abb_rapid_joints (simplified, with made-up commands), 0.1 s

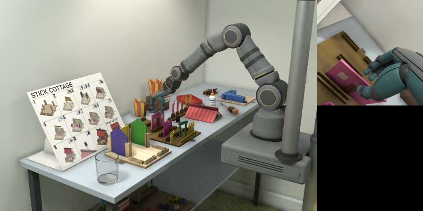R joints 3 32 0 101 11 11 -14, 583 -7 82, 0 -1 -100, 100 2 0, 22, tips 13 23 105, 18 58 105, 3 56 106. Torso joints 516. Base. Camera -380 1413 653, 53 -79 -30, -83 -56 0
MoveAbsJ [2.8,31.5,-0.1,100.6,11.1,11.3,-14.2], v10, fine, tool0;
g_MoveTo 21.5;
Set_thumb [12.8,22.7,104.6];
Set_index [17.6,57.5,105.2];
Set_middle [3.2,56.2,105.6];
Set_torso [515.5];
Set_base [0.0,0.0,0.0];

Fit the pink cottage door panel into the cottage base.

MoveAbsJ [3.3,32.6,0.5,101.0,11.2,9.8,-14.6], v80, fine, tool0;
g_MoveTo 13.9;
Set_thumb [12.8,26.7,104.6];
Set_index [17.6,53.5,105.2];
Set_middle [3.2,50.2,105.5];
